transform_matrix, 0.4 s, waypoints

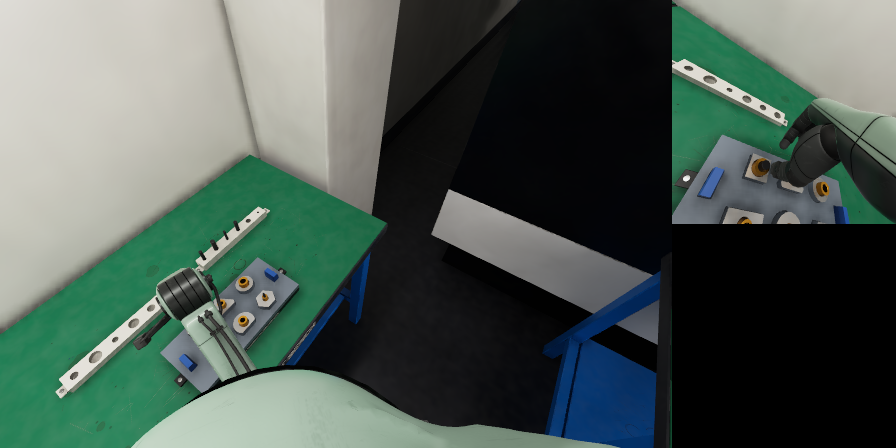R 527 163 106, -3 0 -100, 94 34 -3, 14, tips 19 32 149, 21 78 150, 8 51 85, -13 48 76. Base. Camera 99 -31 819, 58 -26 -77, -41 -91 0
matrix: -0.343 0.939 -0.028 0.527 0.939 0.344 -0.003 0.163 0.007 -0.027 -1.000 0.106; gripper: 0.014; thumb: 0.019 0.032 0.149; index: 0.021 0.078 0.150; middle: 0.008 0.051 0.085; ring: -0.013 0.048 0.076
base: 0.000 0.000 0.000

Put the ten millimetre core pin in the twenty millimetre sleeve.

matrix: -0.237 0.971 -0.005 0.668 0.971 0.237 -0.005 0.134 -0.004 -0.007 -1.000 0.102; gripper: 0.011; thumb: 0.020 0.034 0.149; middle: 0.008 0.053 0.090; ring: -0.013 0.048 0.079
